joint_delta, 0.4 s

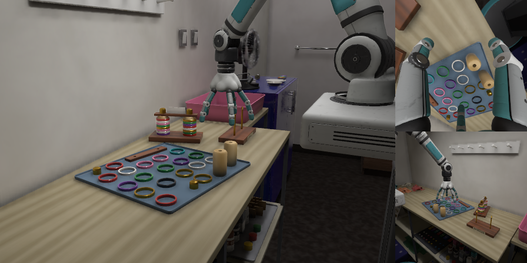R joints 19 20 120 0 40 -109, 484 -145 170, 0 0 -100, 0 100 0, 158, tips 0 -90 147, 85 -28 147, 53 72 147, -53 72 147, -85 -28 147. Torso joints 741. Base. Camera 36 965 443, 43 -86 -27, -89 -45 0

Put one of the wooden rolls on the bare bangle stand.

R453452540500508547477t500515500i486505500m491488500r509488500l514505500 B500500500
